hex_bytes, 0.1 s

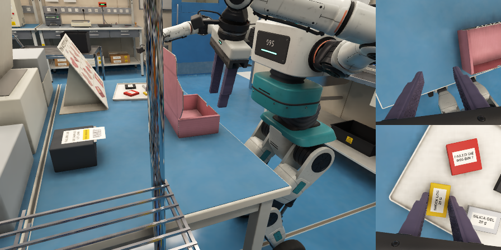R -177 410 1196, -15 99 -9, -53 0 85, 37. L 90 229 643, -7 97 25, -27 -26 93, 56. Base. Camera 431, 1 45 89, 100 -3 0

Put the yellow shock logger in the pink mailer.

8107D56E57FB80081CC188008008008008008008FD800800800
